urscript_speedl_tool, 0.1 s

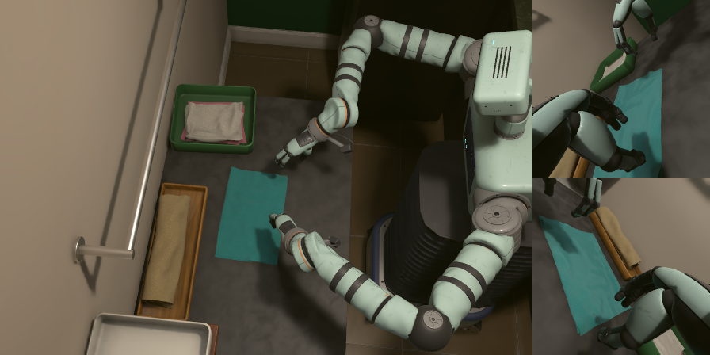R 88 1384 769, -19 98 -4, -90 -19 -38, 40, tips 13 13 104, 18 65 106, 3 66 105. L 63 1384 568, -9 99 13, 50 15 -85, 40, tips 13 -13 105, 17 -66 105, 3 -66 105. Base. Camera 1471, 1 89 46, 100 -2 0

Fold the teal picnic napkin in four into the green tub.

speedl(in_tool([-0.003, 0.011, -0.007, 0.13, 0.04, -0.46]), a=5) # right
rq_move(129) # right
set_thumb([0.000, 0.000, 0.000]) # right
set_index([0.000, 0.000, 0.000]) # right
set_middle([0.000, 0.000, 0.000]) # right
speedl(in_tool([0.016, -0.043, 0.012, -0.17, 0.01, 0.64]), a=5) # left
rq_move(128) # left
set_thumb([0.000, 0.000, 0.000]) # left
set_index([0.000, 0.000, 0.000]) # left
set_middle([0.000, 0.000, 0.000]) # left
set_base([0.000, 0.000, 0.00])
